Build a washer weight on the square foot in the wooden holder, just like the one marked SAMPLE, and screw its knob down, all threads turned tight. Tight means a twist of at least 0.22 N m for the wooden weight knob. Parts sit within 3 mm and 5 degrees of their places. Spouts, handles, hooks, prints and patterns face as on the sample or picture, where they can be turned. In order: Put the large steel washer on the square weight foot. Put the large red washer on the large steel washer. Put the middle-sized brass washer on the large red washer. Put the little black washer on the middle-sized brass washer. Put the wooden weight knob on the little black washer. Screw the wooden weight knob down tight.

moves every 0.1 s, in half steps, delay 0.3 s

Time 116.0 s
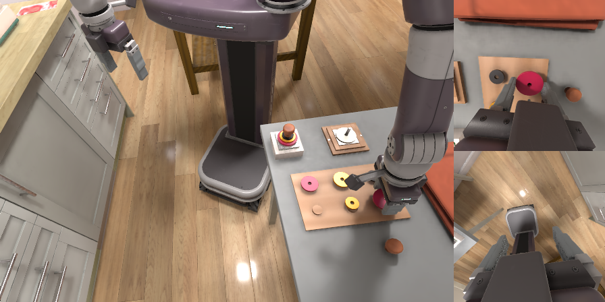C555 R425597385500600501410500543094e433476414 L580642308520598499494500400054e556526340

L489484569505536506500
L489494572504536504500
L488498573504536504500
L486498571504536504500
L486498571507536505500
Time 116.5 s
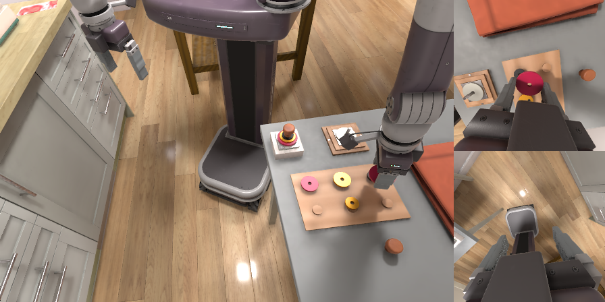C555 R425597385500600501410500543094e433476414 L579635321517599496468502405054e558514347

L489498572507536505500
L489498566504536504500
L488498562504536504500
L490498558504536504500
L490496552504536504500
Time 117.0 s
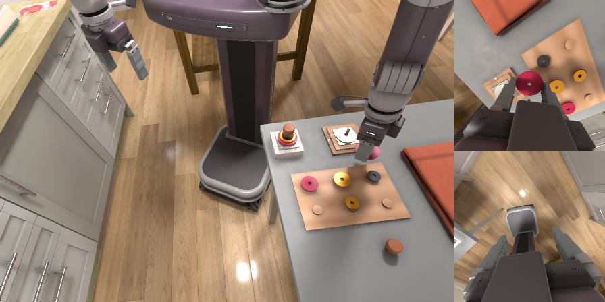C555 R425597385500600501410500543094e433476414 L576635339511599496439504421054e560511356

L492498545504536504500
L494498541504536504500
L494500535504536504500
L493500531504536504500
L494502524504536504500
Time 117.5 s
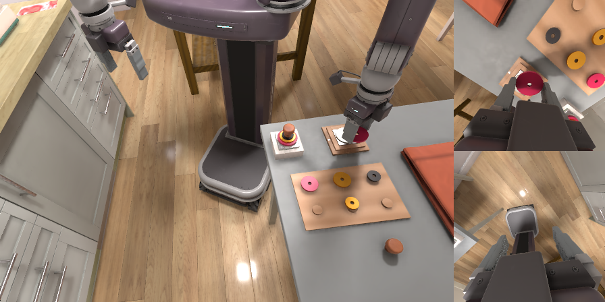C555 R425597385500600500410500543094e433476414 L575635352506600496416503446054e562509365

L495502518504534504500
L497502511503530503500
L498500507503522503500
L498500504501512501500
hold
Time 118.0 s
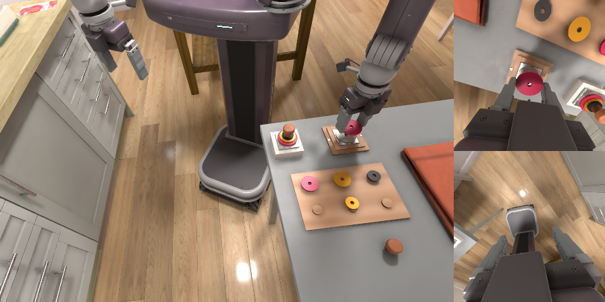C555 R425597385500600500410500543094e433476414 L573636359501600499403500476054e566509367

hold
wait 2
L500498503
L500502506
L498506507
L498508504
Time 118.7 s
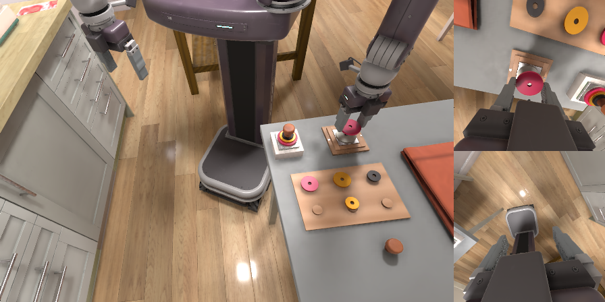C555 R425597385500600500410500543094e433476414 L573636359500600500401500483054e568510366

L499508501
L499506501
L499498501
hold
hold
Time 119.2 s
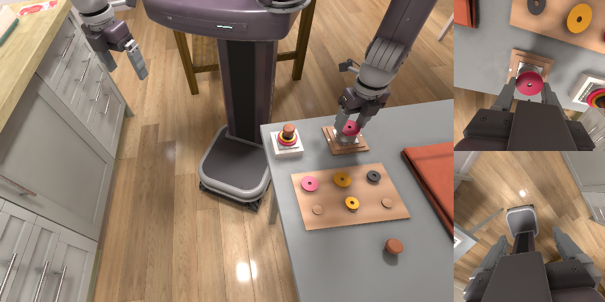C555 R425596385500600500410500543094e433476414 L573638360500600500401500483054e568511367

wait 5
L500498503
hold
L499500501
L499500501
L500500503
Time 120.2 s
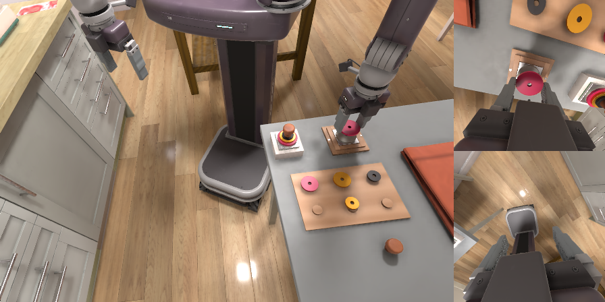C555 R425597385500600500410500543094e433476414 L574638360500600500401500483054e568511367

L498502504
L497502503
hold
L499504501
L499508501
L499514501
